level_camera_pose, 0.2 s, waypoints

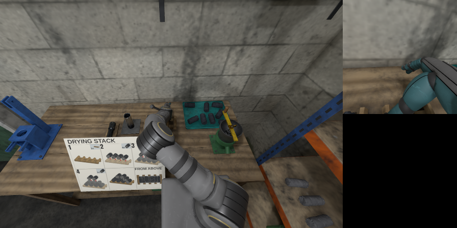R -63 670 600, -45 83 34, 55 -5 83, 81, tips 13 -19 99, 18 95 102, 3 97 101. Base. Head -3 50. Camera 761, 0 77 64, 100 0 0
R484667400455583534555495583081t500500500i500500500m500500500 B500500500 E500500

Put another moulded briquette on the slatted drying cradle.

R495668406462580546572494569081t499500500i500503498
